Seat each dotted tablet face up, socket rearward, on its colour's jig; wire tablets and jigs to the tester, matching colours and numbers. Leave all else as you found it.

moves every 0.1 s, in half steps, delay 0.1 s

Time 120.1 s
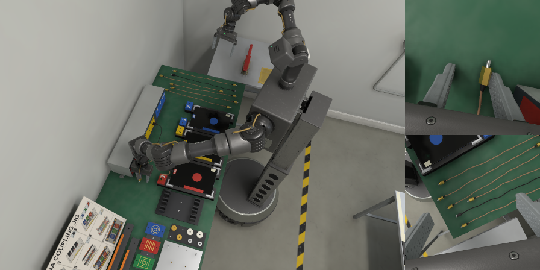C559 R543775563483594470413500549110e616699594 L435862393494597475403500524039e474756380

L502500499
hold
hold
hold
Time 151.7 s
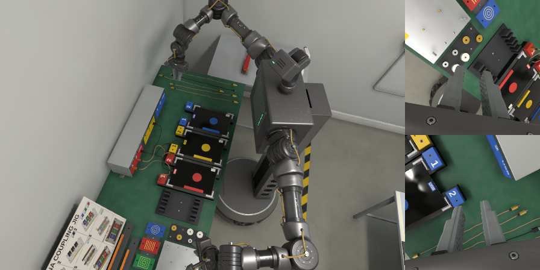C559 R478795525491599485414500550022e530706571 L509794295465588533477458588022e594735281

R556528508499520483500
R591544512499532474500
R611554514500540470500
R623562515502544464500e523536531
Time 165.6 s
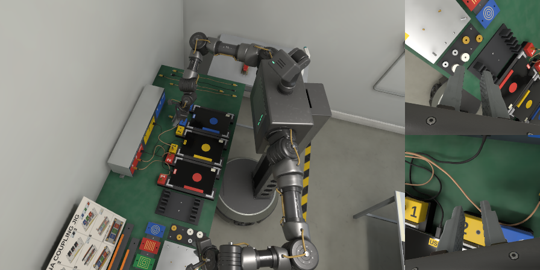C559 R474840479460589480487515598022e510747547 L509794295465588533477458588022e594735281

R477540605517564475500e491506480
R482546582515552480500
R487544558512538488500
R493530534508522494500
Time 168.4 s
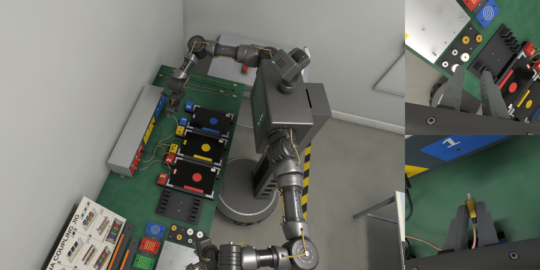C559 R465844493473596501536509593012e507747540 L509794295465588533477458588022e594735281

R453474381474490510500
R451492380474492510500
R448510383474492510500
R445534395474492510500
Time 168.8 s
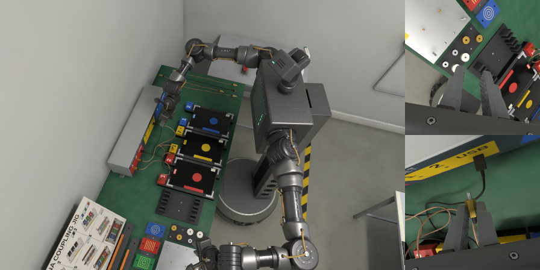C559 R456837469468593483529527592012e504747531 L509794295465588533477458588022e594735281

R444552418478492510500
R447552454485496507500
R457538486493498503500
R475520502
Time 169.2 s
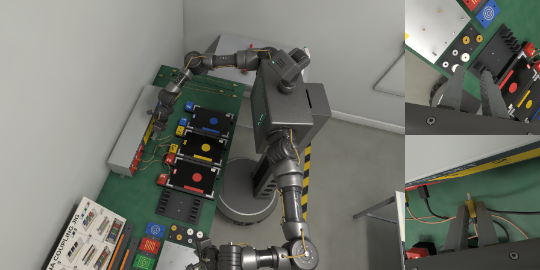C559 R445846452465588468523541588012e504757518 L509794295465588533477458588022e594735281

R491508504
hold
hold
hold
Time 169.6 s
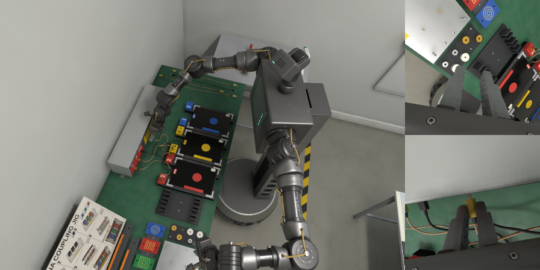C559 R442848452465587467523542588012e504759516 L509794295465588533477458588022e594735281

hold
hold
hold
hold
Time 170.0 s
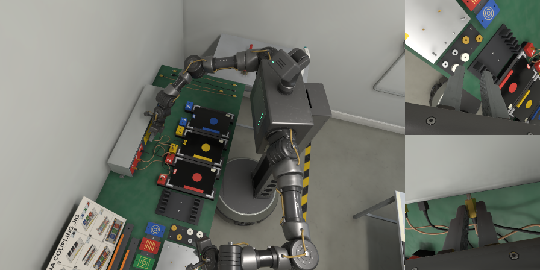C559 R442848452465588467523542588012e504759516 L509794295465588533477458588022e594735281

hold
hold
hold
hold
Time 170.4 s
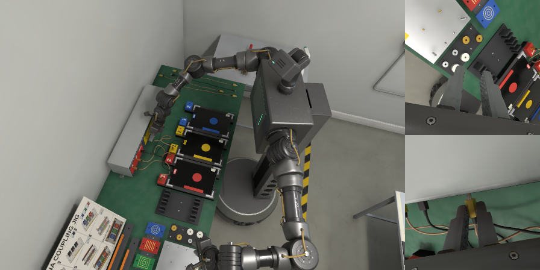C559 R442848452465588467523542588012e504759516 L509794295465588533477458588022e594735281

hold
hold
hold
hold
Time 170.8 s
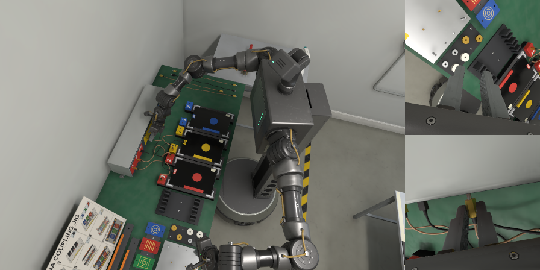C559 R442848452465588467523542588012e504759516 L509794295465588533477458588022e594735281

hold
hold
R496500502
R492500501
R488500503
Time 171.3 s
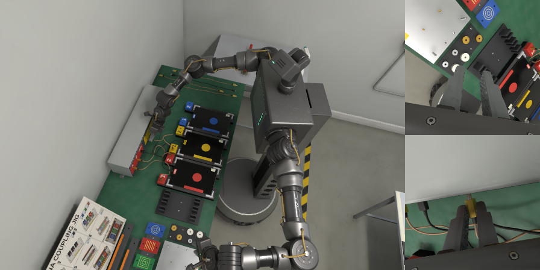C559 R441848452465588467523542588012e504759516 L509794295465588533477458588022e594735281

R485500505
R479500507
R471500509
R464500512
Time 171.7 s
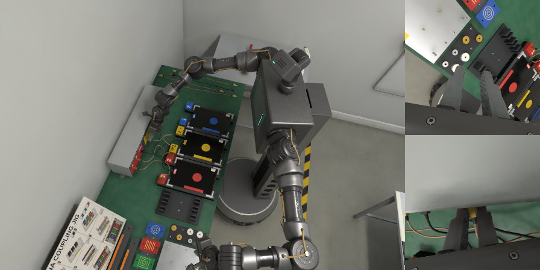C559 R440848452466588467523542588012e504759513 L509794295464587533477458588022e594735281

R465500509
R465500511
R471500509
R488500503
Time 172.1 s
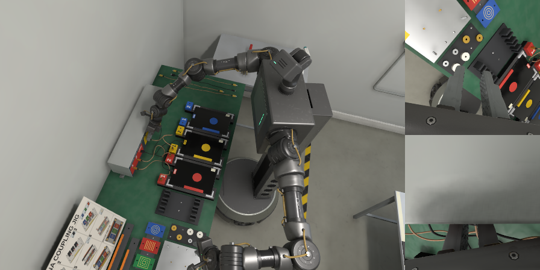C559 R437848453467588466523542588012e504760510 L510794295464587533477458588022e594735281

R498500501
R500500500
hold
hold
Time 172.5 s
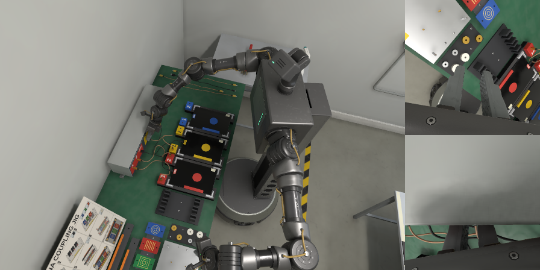C559 R437848453465588467523542588012e504760512 L509794295465588533477458588022e594735281

hold
hold
R500498500501502502510
hold
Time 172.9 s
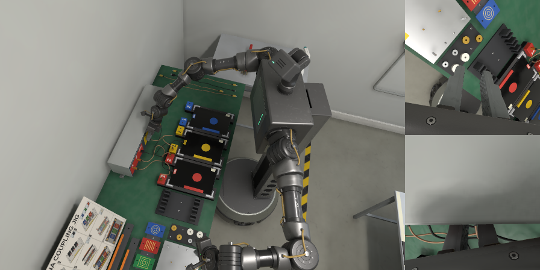C559 R437848453465588467523542588012e504760512 L509794295465588533477458588022e594735281

hold
R501500502
R507488506
R515468515
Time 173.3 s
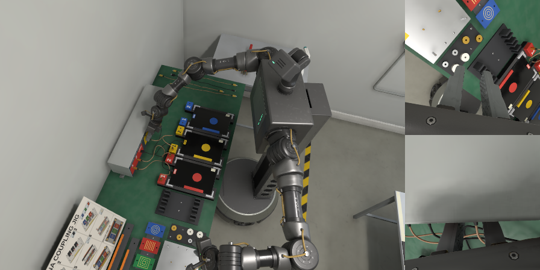C559 R437848453464587467523542588022e504760513 L509794295465588533477458588022e594735281

R535450530500498496500e497456563
R566448550501496488500e502448584
R588456566503496483500
R603472574504494481500
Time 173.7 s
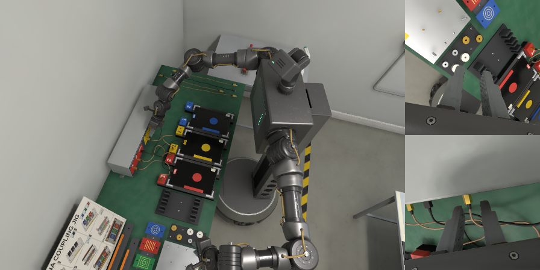C559 R444840459467589468524541588022e504752524 L509794295465588533477458588022e594734281

R608484576505494478500
R611494577505494478500
R608500576505494478500
R611502577505494478500e535482574
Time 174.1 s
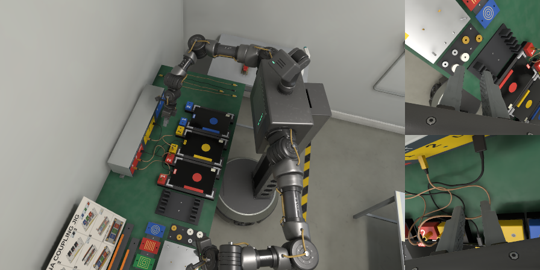C559 R465836474480593470526535590022e508747543 L509794295465588533477458588022e594735281

R611504577505494478500
R611504577505494478500
R611508577505494478500
R611508577505494478500
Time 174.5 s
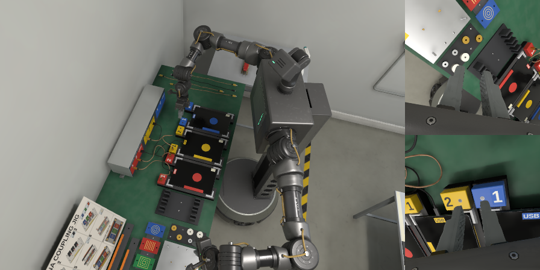C559 R487836489495596473526528592022e516744558 L509794295465588533477458588022e594734281

R612512579505494478500
R611512577505494478500e549494557
R612512579504494479500
R608510576504494479500
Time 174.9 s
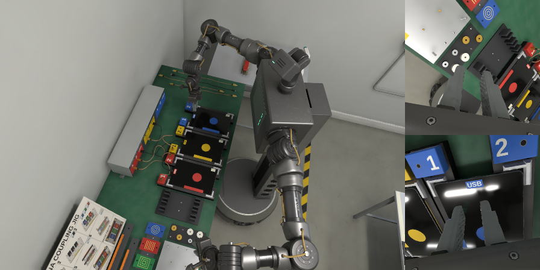C559 R509838505509597477526520594022e526744571 L509794295465588533477458588022e594735281

R609514578505494478500
R608514575505494478500
R608516575506494480500
R606516575506494480500e559500539
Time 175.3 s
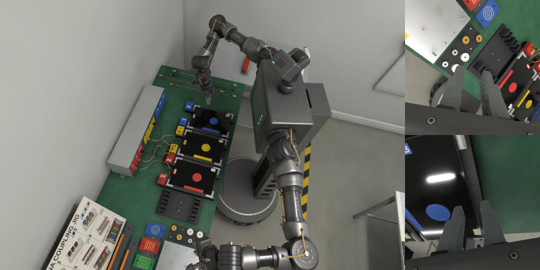C559 R531840521524595480525514596022e539744582 L509794295465588533477458588022e594735281

R608518576505494478500e560500537
R606518575504494479500e558502531
R608524575505494478500e553506527
R604528572505494478500
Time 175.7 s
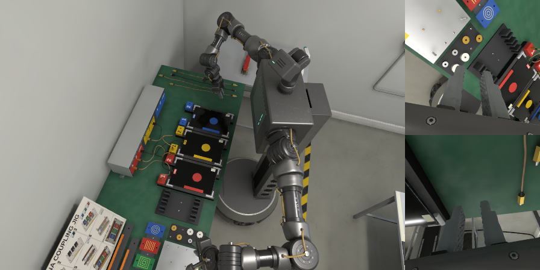C559 R553844537538591485522507597022e551745589 L509794295465588533477458588022e594734281

R590530565504494481500
R568530551504496485500
R542522531503498492500
R519510513
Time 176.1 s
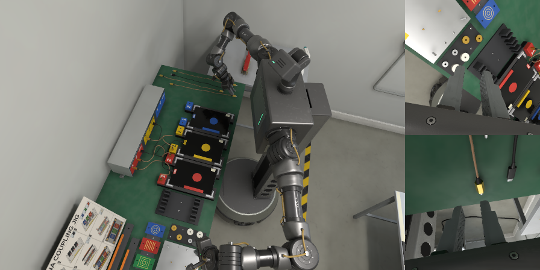C559 R571850550551586489519501598022e559747593 L509794295465588533477458588022e594734281

R503502503
hold
hold
hold
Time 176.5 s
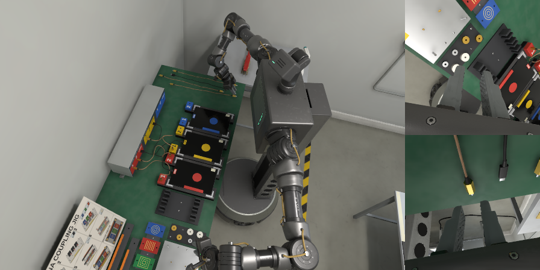C559 R574851551552585490519500598022e560748593 L509794295465588533477458588022e594734281

hold
R500522500
R502542499
R503550501
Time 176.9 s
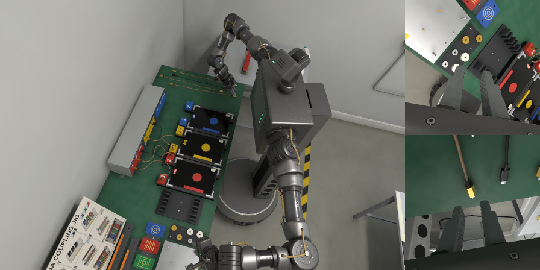C559 R574854551552585490519500598022e560748593 L509794295465588533477458588022e594734281

R501544502500502500500
R500526500
hold
hold
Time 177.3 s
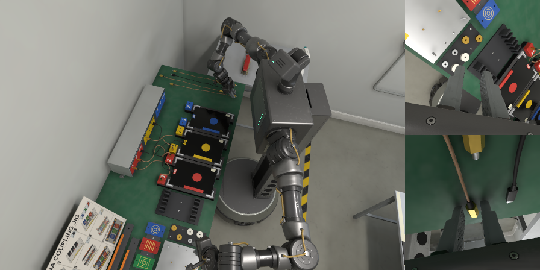C559 R574861551552585489520500598022e557753590 L509794295465588533477458588022e594734281

R500500500500500500478
R500500500
hold
hold
